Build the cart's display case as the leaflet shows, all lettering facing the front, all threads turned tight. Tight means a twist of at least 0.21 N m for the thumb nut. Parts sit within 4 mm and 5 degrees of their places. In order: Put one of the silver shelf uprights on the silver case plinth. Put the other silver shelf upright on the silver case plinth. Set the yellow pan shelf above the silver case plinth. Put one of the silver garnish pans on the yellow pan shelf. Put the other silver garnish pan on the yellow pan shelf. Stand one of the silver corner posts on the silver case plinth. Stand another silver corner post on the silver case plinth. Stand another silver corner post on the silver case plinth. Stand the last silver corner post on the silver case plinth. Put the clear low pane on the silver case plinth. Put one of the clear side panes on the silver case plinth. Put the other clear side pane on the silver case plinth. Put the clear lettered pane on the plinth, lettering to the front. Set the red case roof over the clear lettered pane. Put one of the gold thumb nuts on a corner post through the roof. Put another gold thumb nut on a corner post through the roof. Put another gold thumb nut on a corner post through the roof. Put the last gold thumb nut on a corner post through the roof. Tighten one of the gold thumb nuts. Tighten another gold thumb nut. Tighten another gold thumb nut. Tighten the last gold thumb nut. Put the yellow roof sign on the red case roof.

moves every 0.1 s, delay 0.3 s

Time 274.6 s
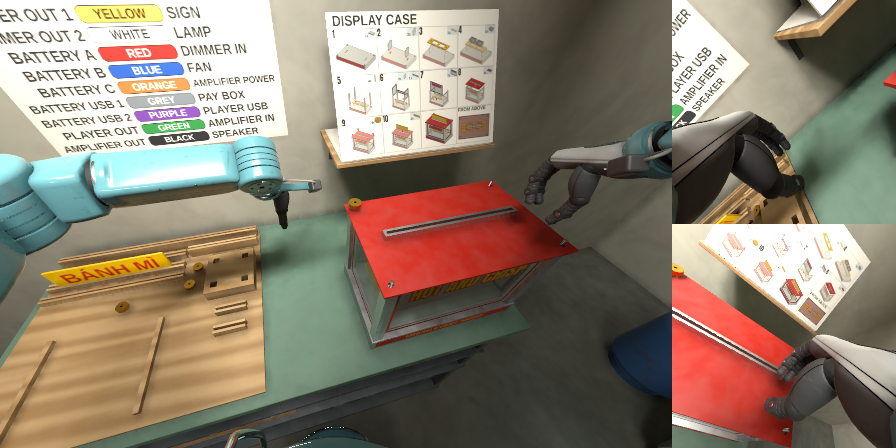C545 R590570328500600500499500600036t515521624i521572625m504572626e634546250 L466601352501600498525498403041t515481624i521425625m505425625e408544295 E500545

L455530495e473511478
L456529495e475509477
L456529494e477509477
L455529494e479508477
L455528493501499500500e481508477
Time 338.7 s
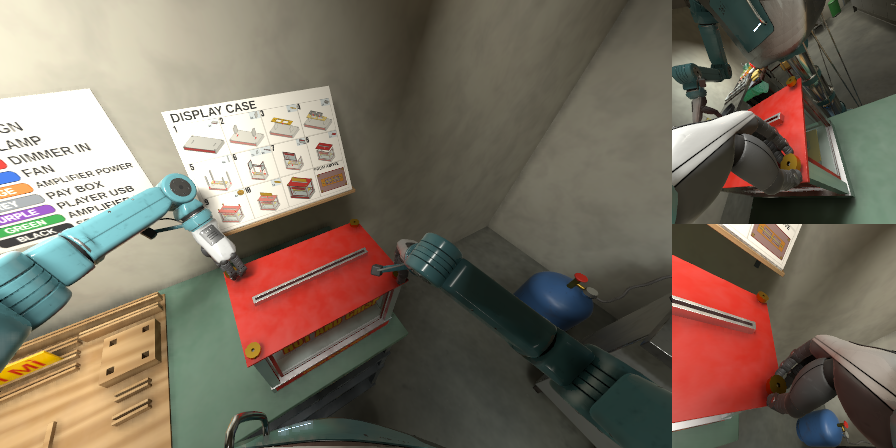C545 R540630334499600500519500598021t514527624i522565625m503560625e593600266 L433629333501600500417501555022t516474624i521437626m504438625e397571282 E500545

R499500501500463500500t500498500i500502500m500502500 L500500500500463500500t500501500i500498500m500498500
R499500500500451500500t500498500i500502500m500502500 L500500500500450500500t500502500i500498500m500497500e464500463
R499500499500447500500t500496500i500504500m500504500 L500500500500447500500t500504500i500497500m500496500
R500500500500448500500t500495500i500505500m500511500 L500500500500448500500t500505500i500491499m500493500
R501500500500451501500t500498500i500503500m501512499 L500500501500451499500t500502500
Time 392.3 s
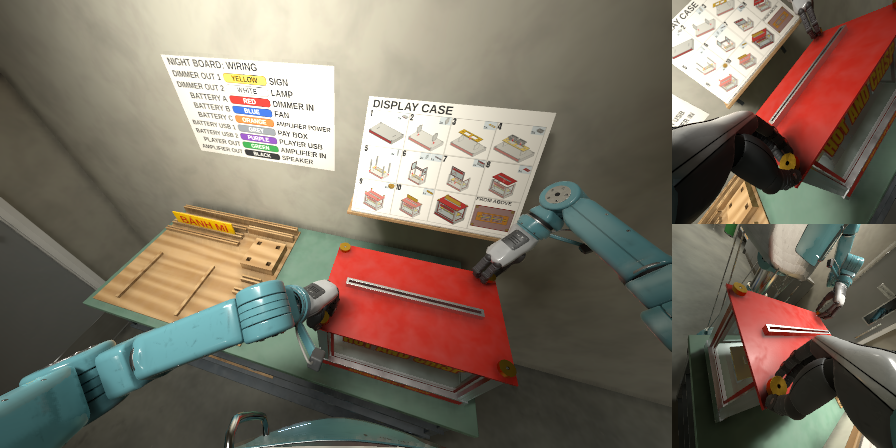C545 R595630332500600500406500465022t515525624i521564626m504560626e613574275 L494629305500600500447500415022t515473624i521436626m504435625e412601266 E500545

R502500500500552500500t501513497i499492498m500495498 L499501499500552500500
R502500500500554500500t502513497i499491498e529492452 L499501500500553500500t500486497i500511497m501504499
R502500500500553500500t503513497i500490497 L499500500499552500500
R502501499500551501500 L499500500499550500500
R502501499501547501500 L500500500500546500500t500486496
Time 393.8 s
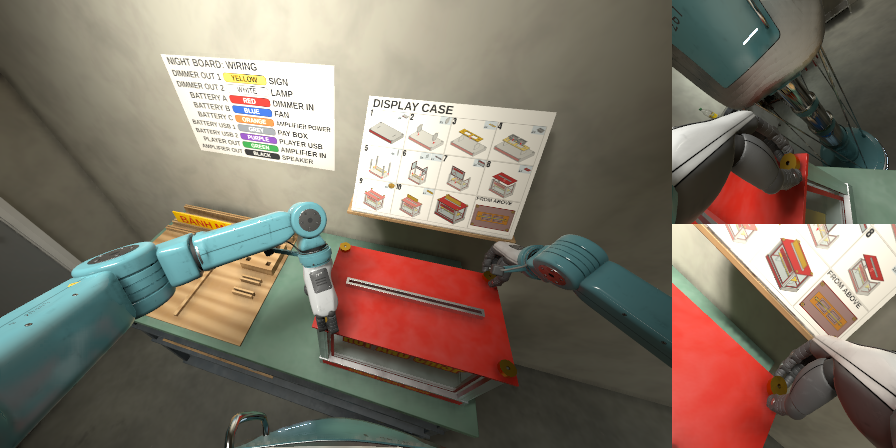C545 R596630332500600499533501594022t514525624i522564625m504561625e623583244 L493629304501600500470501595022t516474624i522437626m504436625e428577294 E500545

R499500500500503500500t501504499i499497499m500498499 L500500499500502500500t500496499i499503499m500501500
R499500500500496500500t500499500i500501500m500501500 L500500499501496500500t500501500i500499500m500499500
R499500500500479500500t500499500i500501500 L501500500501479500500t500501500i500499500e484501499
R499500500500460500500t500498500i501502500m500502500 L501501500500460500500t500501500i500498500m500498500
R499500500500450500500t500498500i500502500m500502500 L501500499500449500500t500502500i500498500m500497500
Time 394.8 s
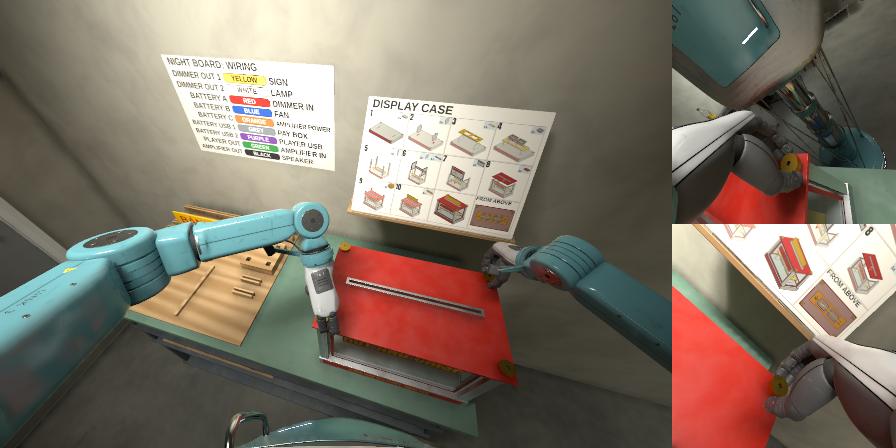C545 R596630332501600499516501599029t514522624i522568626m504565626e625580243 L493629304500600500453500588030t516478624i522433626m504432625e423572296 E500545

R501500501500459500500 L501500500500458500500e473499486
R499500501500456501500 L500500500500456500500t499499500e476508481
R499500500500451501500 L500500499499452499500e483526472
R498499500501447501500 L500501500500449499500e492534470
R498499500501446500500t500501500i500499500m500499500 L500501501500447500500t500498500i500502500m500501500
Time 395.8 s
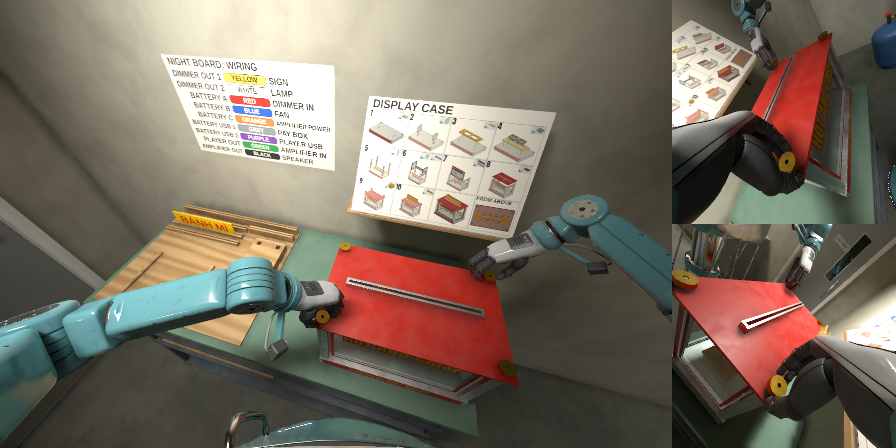C545 R595630332499600500400499498033t515523624i521571625m504571625e618576267 L493629304500600499421500439032t515477625i521430626m504430625e403589274 E500545

R500501500500501499500i500499500m500495500 L499501500500501501500i500501499m500505500
Rm500495500 Lt501494499i500506498m500500499
Rm500495500 Lt501489498i500510497m500501498
R501500500500515500500t500502500i500497499m500499500 L500501499500515500500t501484497i499513497m500503498
R501501500500536499500t500507499i500493499m500498499 L500501499500536500500t501487497i499511497
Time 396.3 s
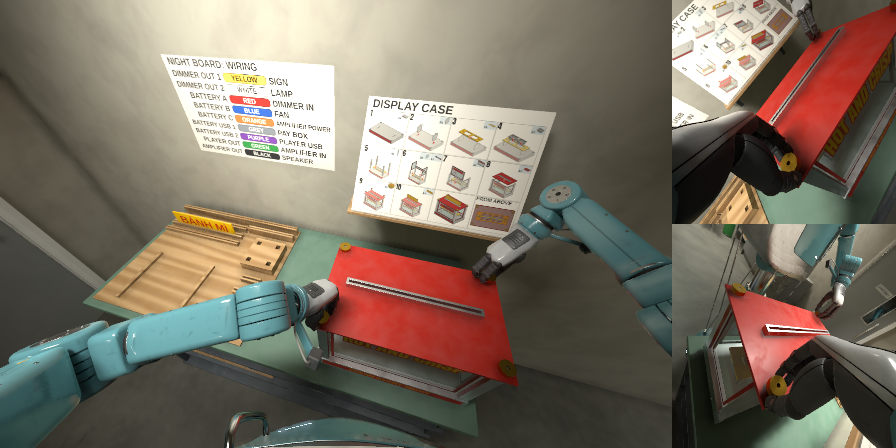C545 R595630332500600500406500466026t515524624i521566626m504563625e612575275 L493629305500600500445500416025t515475624i521435626m504436626e409595271 E500545

R501500500500549500500t501513498i500490498m501497498 L500501499500549501500t501487497i499512497m500504499
R501500500500553500500t502515496i500490497m501495497e529496451 L499501499499553500500t501486497
R502500500500554500500 L499501500499553500500
R501500499500553500500t503515497i499489497m500493498 L499501500499552500500i499512496
R501500499501550501500m500493498 L499500500499550500500
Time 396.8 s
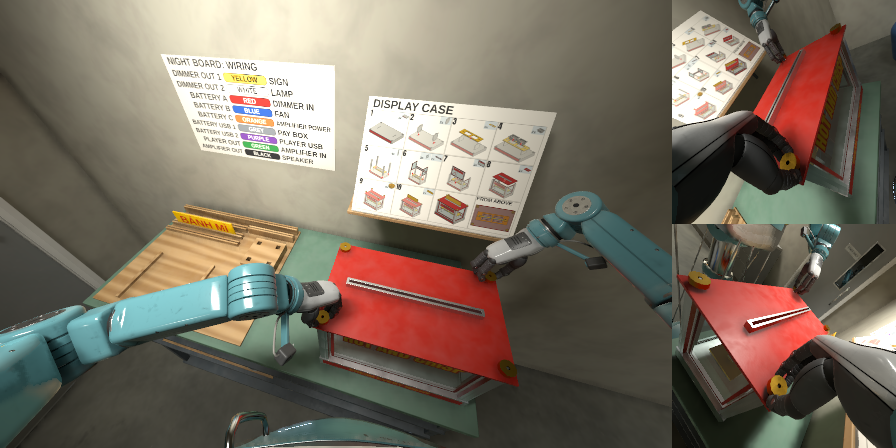C545 R595630333501600500400501508022t514525624i521564626m504561626e619577264 L493629305499600501415500447022t515473624i521436626m504436625e403587275 E500545

R500500499501547501500t504514497i499488497e509493474 L500500500499548500500
R498500499500546501500e497516478 L500501500500547500500
R498501499500549501500e486534483 L499501500500549500500
R500500499501553500500 L499501500500553500500
R500500499501555500500 L500501500500554500500
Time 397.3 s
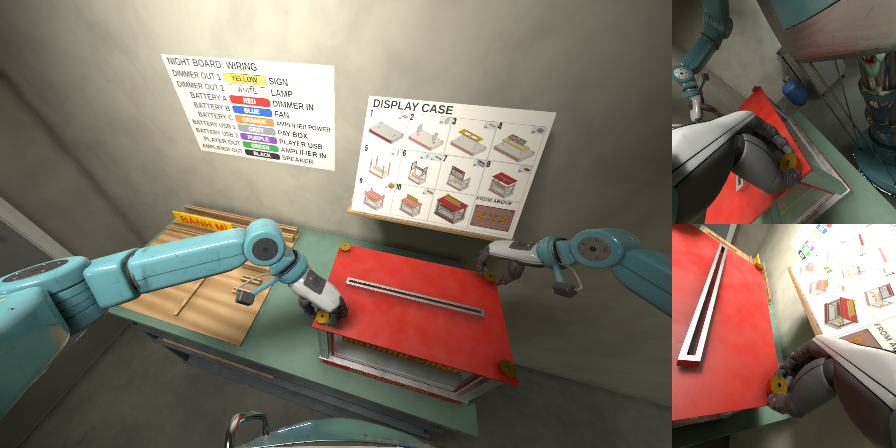C545 R596630333501600499447501585021t514527624i522565626m504561626e629571246 L493629304499600500407499537022t515473624i521436626m504436625e407576287 E500545

R500500499501556500500 L500500500500554500500
R499500499500556500500 L500500500500554501500
R499500500500548499500e466527528 L500500500500548501500
R498499500500528499500 L500500500500528501500
Lt499485496
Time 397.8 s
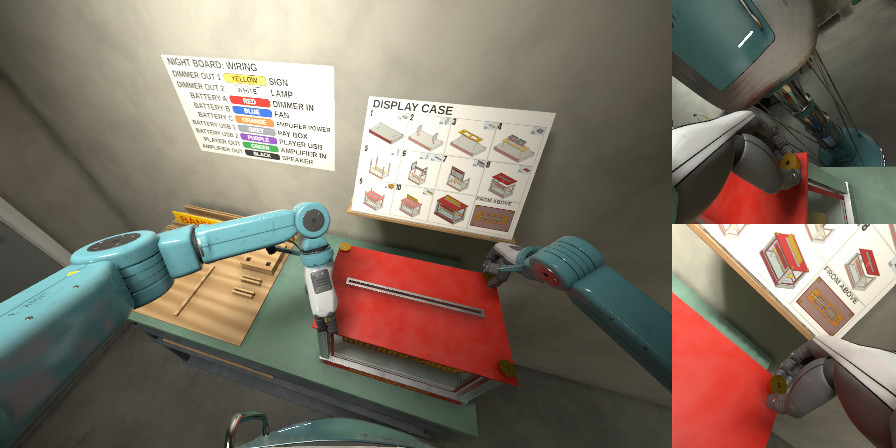C545 R596630332499600500539501592021t515526624i522564626m504560625e618590244 L493630305501600500476500597022t516473624i521436626m504436625e429573297 E500545

R499500500500502500500 Lt499486496i499511497
Lt499490497i499509497m500502499
Rt503510498i499493498m500497499 L500500500500501500500t500493499i500506499m500501500
R499500500500501500500t501502500i500498500m500499500 Lt500498500i500501500
Rt500499500i500501500m500501500 L501500500t501500500i500499500m500499500
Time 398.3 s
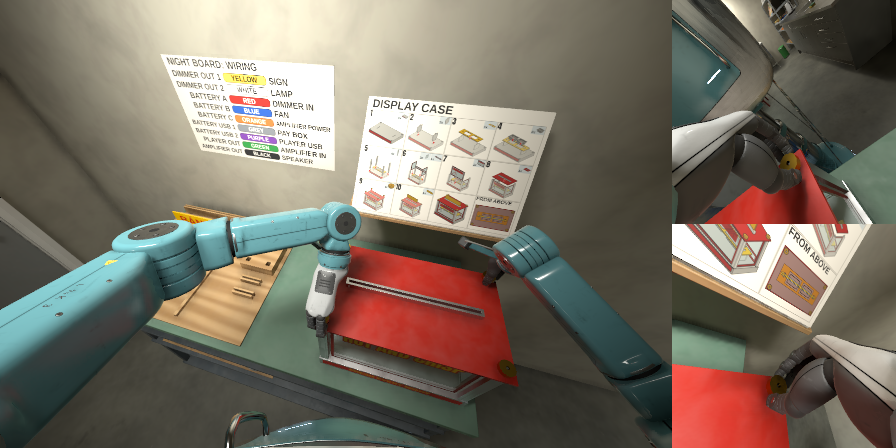C545 R596630332500600500575500566021t515526624i522564626m504560625e609597251 L492629305500600500520500598022t515473624i521436626m504436625e439571299 E500545

R499500501500499500500t500499500i500501500m500501500 L501501500500499500500t500501500i500499500m500499500
R499500501500491500500t500498500i500502500m500502500 L500501500500492500500t500502500i500498500m500498500
R500500501500473500500t500498500i500502500m500502500 L500501500500473500500t500502500i500498500m500497500
R500500500500456500500t500494499i500507499m500510499 L500500500500456500500t500505500i500492499m500494500e464507494
R500500500500448500500m500510499 L500500499500448500500t500503500
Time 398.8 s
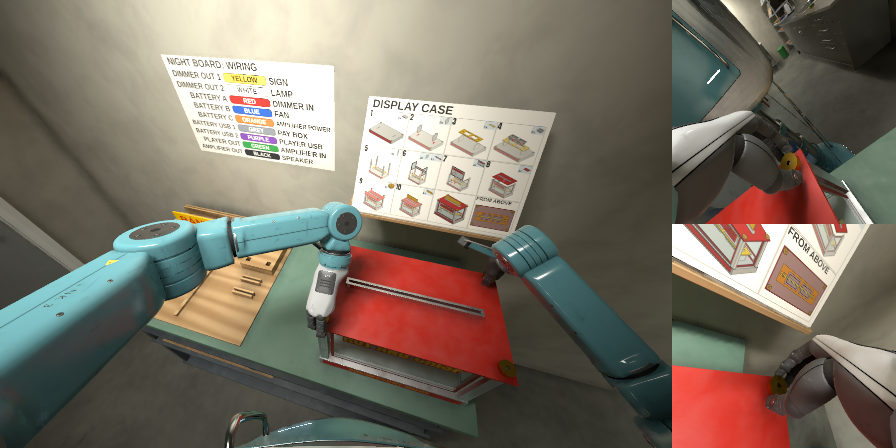C545 R596630332500600500575500566024t514524625i522566626m504562626e609597251 L493629305500600500520500598025t516475625i522434626m504435625e440571299 E500545

R499499500501447501500t501498500i499504500m500507500 L500500499500448500500t500501500i500495499m500496500
R500499500500451501500t501502500i499501500 L500500500500451499500i500499500
R501499500500454500500e520462503 L500500501500454499500
R501499501500456500500 L500500500500456499500i499501500
R502499501501457501500 L501500500500457500500
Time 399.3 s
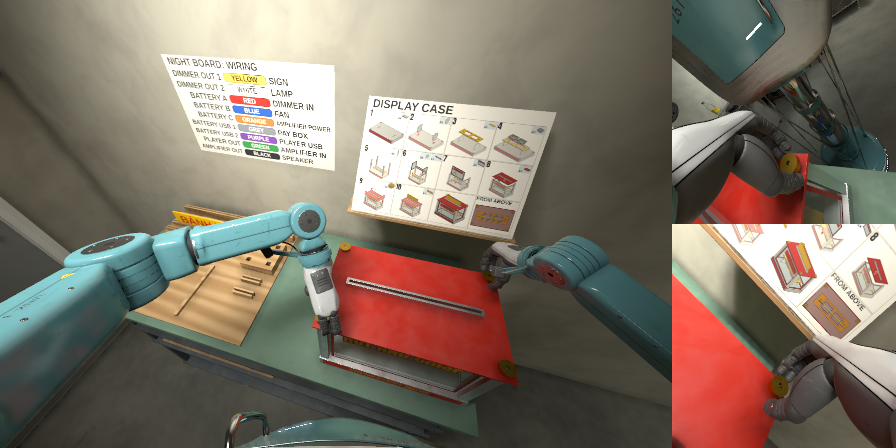C545 R595630332500600499510501600038t514519624i522572625m504572625e624583242 L493629304499600500449499586036t515479625i522427625m504429625e422575294 E500545

R501500501500456501500 L501500500499455500500
R500500501500452500500 L501500500499453499500
R499500500500449500500 L500500500500450499500e485520475
R498499500501447501500 L500500500500448500500
R499499500500446500500t500503500i500496500m500495499 L500500500500446500500t500495500i500503500m500504500
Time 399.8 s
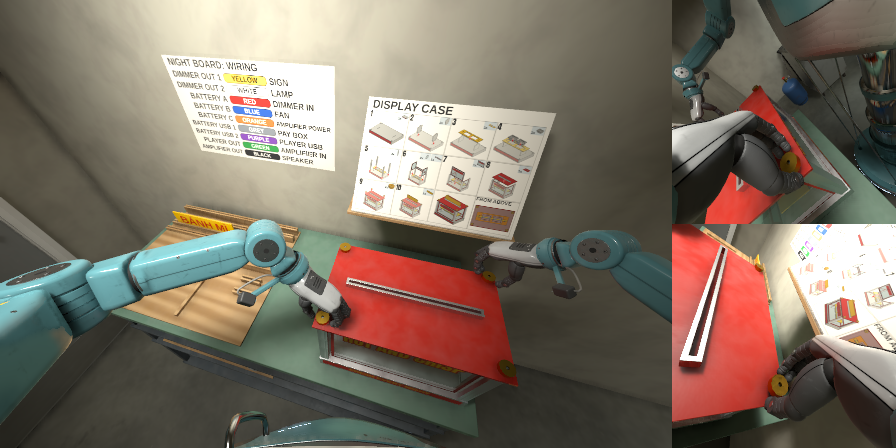C545 R596630332501600499434501575035t515522624i521572625m504572626e628574247 L493630305499600500402499519035t515478625i521428625m504428625e405578285 E500545

R499500500500446500500t500504500i500495500m500494499 L501500501501446500500t500494500i500505500m500505500
R500500500500452499500i500495500m500494500 L500500502501452500500m500505500
R500500500500473499500t500504500i500494500m500495500 L500500502500472500500t500495500i500505500m500505500
Rt500498500i500494500m500495500 Lt500499500i500505500m500505500
R501501499499500499500i500497500m500495500 L500501500500500501500m500505500
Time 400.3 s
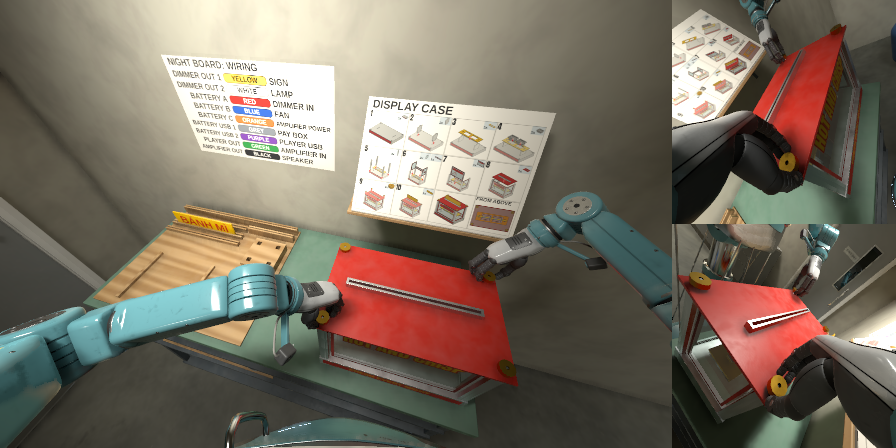C545 R595630332499600500401499488030t515524624i521569626m504568625e616577270 L493630304500600500427500432029t516475625i521430625m504431625e405591273 E500545

Ri500500499m500495500 Lt500496499i500501500m500501500
Rm500495500 L500501500t501490498i500504499m500501499
R501500500500506499500t500503500i500496499m500499499 L500501499500506501500t501484496i500507498m500503498
R501501500500525499500t500508499i500492499m501498499 L500501499500525500500t502482495i500509497m500504498
R502501500500544500500t501514498i500489498m501497498 L500501500500543500500
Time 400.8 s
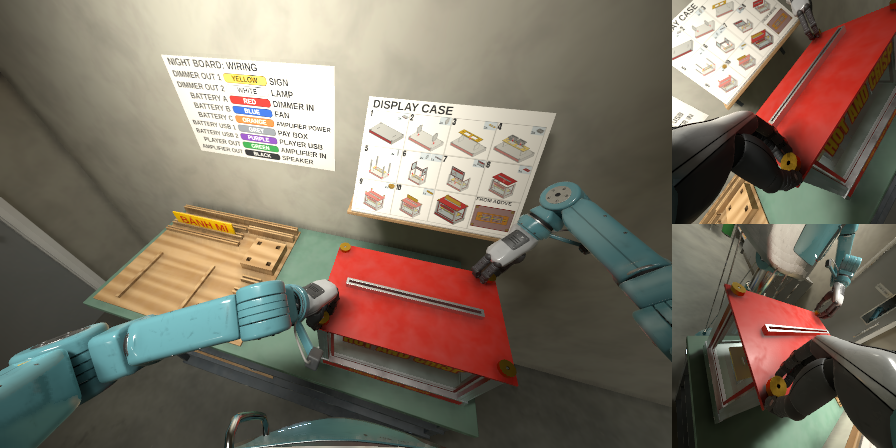C545 R595630332499600500406499466026t515523624i521565626m504561626e611575276 L493630305500600500445500416025t515475625i521434626m504436626e409596271 E500545

R502500500500552500500t502514497i500489497m501495498 L500500500500552500500t501484496i500510497m501505498
R502501500500554500500m500495498 L501500499499553500500
R502501499501554500500e526489453 L501500500499552500500t500485496
R502501499501552500500t504513497 L500500499500551500500
R501501498500548501500e514489471 L500500499500549499500
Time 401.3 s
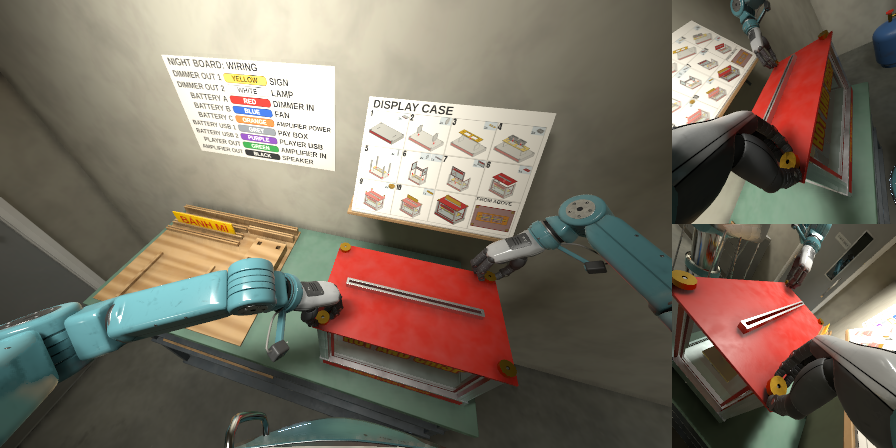C545 R595630333501600500402501518022t514525624i522563626m504561625e620578262 L493630305499600501410500456022t516472624i521434625m503436625e402586276 E500545

R499500499500546501500e502507476 L500500499499547500500
R499501498500547501500e490526480 L500500499499548500500
R500501498501550500500 L500500499500550500500
R500501498501553500500 L500500499500552500500
R500500499501554500500 L500500499500553500500
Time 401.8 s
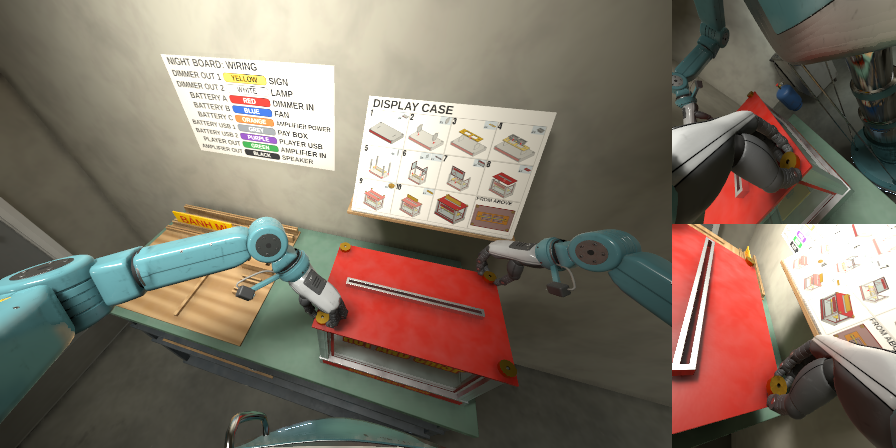C545 R596630333501600499454501589021t514526624i522563625m504560625e628575244 L493630305500600500410500544022t516472625i522435625m504436625e409576288 E500545

R500500499500555500500 L500500499500554500500
R499500499500555500500 L500500499500554500500
R498500499501541499500 L500500499500541501500
R498500500500520499500t504513497m500497499 L500500499501520501500t499485496m500504499e515491504
Rt502506499i499495499m500499500 Lt499493498i499504499m500502499
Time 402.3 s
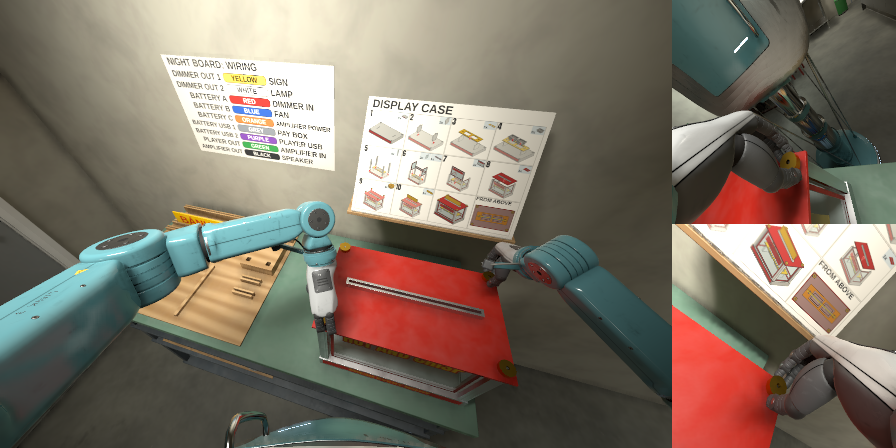C545 R596630332499600499546501589021t514525624i522563625m504560625e615593244 L493630305501600500484500599022t516473625i522435625m504436625e431573297 E500545

R499500500500499500500t500499500i500501500m501500500 L499500499501499500500t500501500i499500500m500500499
R499500500500485500500m500501500 L500500499500484500500i500499500m500499500
R499500500500465500500t500498500i500501500m500502500 L500500499500465500500t500501500i501498500m500498500
R499501500500452500500t500498500i500502500 L500500500500452500500t500501500i501498500m500497500e461508493
R498500500500447500500t500497500i500503500m500503500 L499500500500447500500t501502500i500496500m500496500
